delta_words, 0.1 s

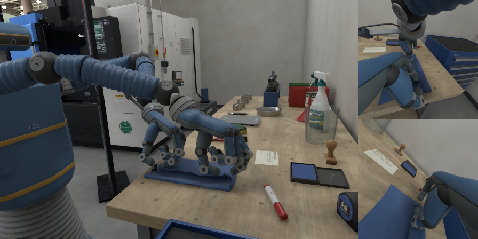R 115 345 665, 8 95 -30, 90 -20 -40, 14, tips 30 46 176, 31 104 179, 10 70 120, -18 64 107. L -96 347 759, -26 77 -59, -91 0 41, 14, tips 29 -47 176, 31 -104 178, 11 -70 120, -18 -64 107. Camera 368, -2 24 97, 100 7 0

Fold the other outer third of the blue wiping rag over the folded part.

R left 19 up 34 near 15 tipaway 2 tipright 1 close 1t500500501i500499500m500500500r500500500 L right 17 up 22 away 25 tipaway 0 close 1t500500500i500500500m500500500r500500500
